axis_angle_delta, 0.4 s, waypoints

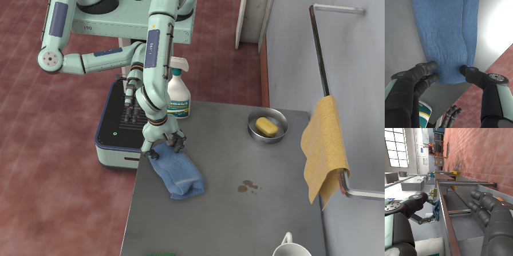R 536 56 876, 98 -1 -21, -21 0 -98, 96, tips 0 -60 177, 15 59 178, -15 59 178. L 737 217 919, -8 11 -99, 57 -81 -13, 48, tips 0 36 176, 15 -35 178, -15 -35 178. Camera 1562 323 2033, -64 -2 -77, -8 100 5

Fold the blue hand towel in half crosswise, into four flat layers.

right position: 0.0 0.0 0.0; gripper: 9.7; thumb: 0.0 0.0 0.0; index: 0.0 0.0 0.0; middle: 0.0 0.0 0.0
left position: -0.4 0.5 -0.2; rotation: -0.84 -0.55 0.00 0.7; gripper: 6.9; thumb: 0.0 1.4 0.1; index: 0.0 -0.9 0.0; middle: 0.0 -1.2 0.0
